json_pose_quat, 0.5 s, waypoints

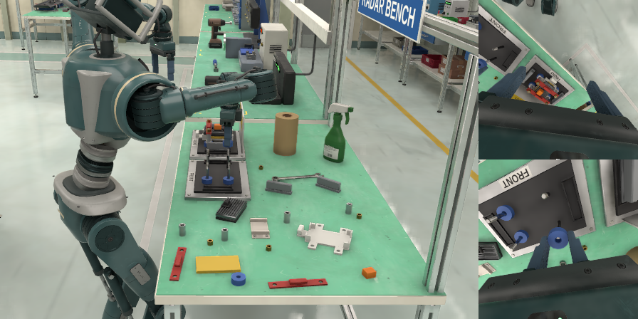R 432 -24 978, 0 0 -100, 64 77 0, 33. L 328 256 1162, 0 0 -100, 0 100 0, 110. Base. Camera -500 -1425 1619, 53 75 -39, 83 -56 3
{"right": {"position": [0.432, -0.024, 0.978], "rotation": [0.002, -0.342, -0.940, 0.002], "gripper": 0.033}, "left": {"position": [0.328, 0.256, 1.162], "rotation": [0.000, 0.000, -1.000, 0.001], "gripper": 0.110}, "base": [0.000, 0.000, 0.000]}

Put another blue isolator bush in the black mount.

{"right": {"position": [0.434, -0.024, 0.961], "rotation": [0.000, -0.342, -0.940, -0.003], "gripper": 0.000}}
